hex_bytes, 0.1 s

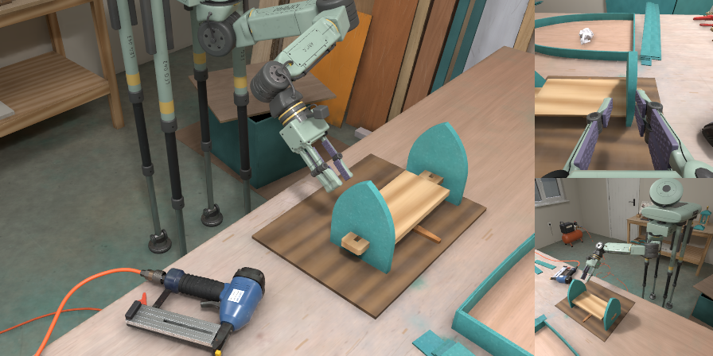R 146 711 969, 57 63 -53, -68 0 -74, 36. Base. Camera 884, 0 59 80, 100 0 0

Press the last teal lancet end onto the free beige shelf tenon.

8006DB7F97F77DF805AAE800800800
